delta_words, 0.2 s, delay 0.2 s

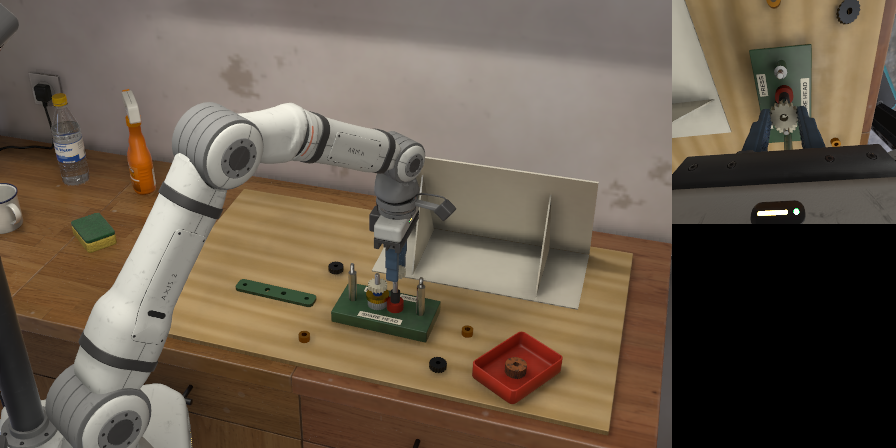R 83 949 1296, 0 100 0, -36 0 -93, 31. Base. Camera 1077, -1 55 83, 100 2 0

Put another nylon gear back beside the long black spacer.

R down 8 close 5 B500500500
